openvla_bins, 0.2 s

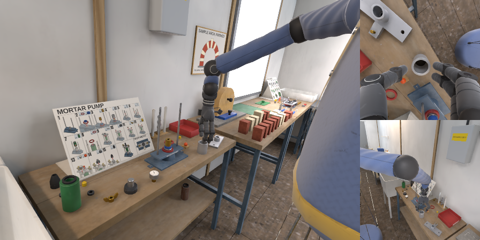R 130 89 1101, -9 94 32, 22 33 -92, 60, tips 0 -42 177, 15 40 178, -15 41 178. Base. Camera 528, 9 -94 -33

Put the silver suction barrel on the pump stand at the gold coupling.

128 129 128 128 128 128 103 128 127 128 128 129 128 128 129 128 128 128 128
